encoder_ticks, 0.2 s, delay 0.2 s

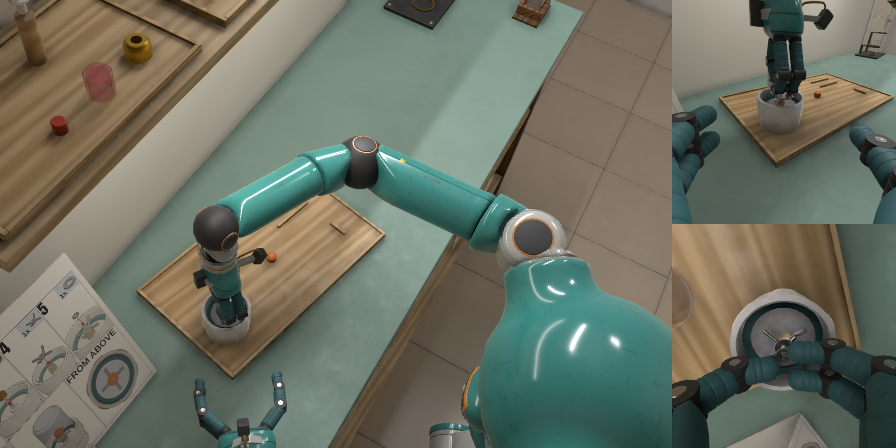R joints 107 55 -62 79 90 -97 -77, 599 -170 81, -2 4 -100, -56 82 5, 5, tips 0 -12 129, 12 11 130, -12 10 130. L joints 70 58 -43 106 -60 25 -143, 549 -8 116, 25 -96 -17, -97 -25 1, 108, tips 0 63 145, 12 -62 147, -12 -62 147. Torso joints 358. Base. Camera 460 494 1321, -3 -57 -82, -99 -7 9
3262,2674,1346,2947,3075,943,1177,5,0,-12,129,12,11,130,-12,10,130,2842,2708,1557,3257,1371,2332,417,108,0,63,145,12,-62,147,-12,-62,147,358,0,0,2048

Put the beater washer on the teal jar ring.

3255,2673,1345,2948,3071,949,1177,4,0,-12,128,12,10,130,-12,11,130,2842,2708,1557,3257,1371,2332,417,108,0,63,145,12,-62,146,-12,-62,146,358,0,0,2048
